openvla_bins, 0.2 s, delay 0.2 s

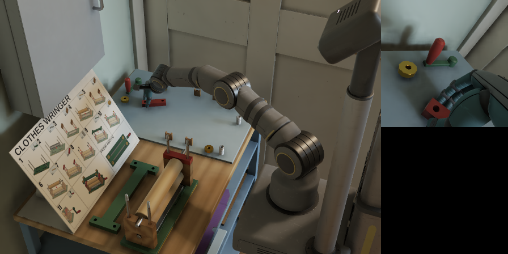R -156 -91 1994, -23 76 61, -12 -65 75, 21, tips 13 20 104, 18 53 105, 3 54 105. Base. Camera 1249, -1 -76 -65

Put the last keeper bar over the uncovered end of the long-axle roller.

131 124 105 128 127 127 8 128 135 126 128 124 127 128 126 127 128 128 128
